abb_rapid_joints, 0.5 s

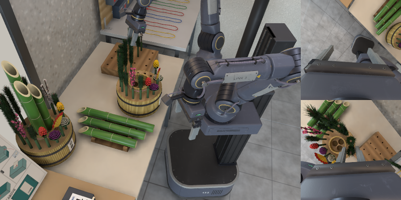R joints -35 14 -27 98 -8 55 -20, 480 -169 356, 27 15 -95, 50 -86 1, 30. L joints -23 -15 -31 95 -28 93 5, 296 403 433, 3 1 -100, 26 -97 0, 110. Torso joints 526. Base. Camera 465 936 1142, -6 -67 -74, -100 5 3
T_ROB_R: MoveAbsJ [-35.1,14.1,-27.3,98.1,-8.3,55.4,-20.0], vmax, fine, tool0;
T_ROB_R: g_MoveTo 29.7;
T_ROB_L: MoveAbsJ [-23.4,-14.7,-31.3,94.9,-27.7,92.5,4.6], vmax, fine, tool0;
T_ROB_L: g_MoveTo 110.0;
Set_torso [525.5];
Set_base [0.0,0.0,0.0];

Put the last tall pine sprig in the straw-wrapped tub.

T_ROB_R: MoveAbsJ [-35.1,14.0,-27.3,98.2,-8.3,55.4,-19.9], vmax, fine, tool0;
T_ROB_R: g_MoveTo 47.7;
Set_base [0.1,0.0,0.0];
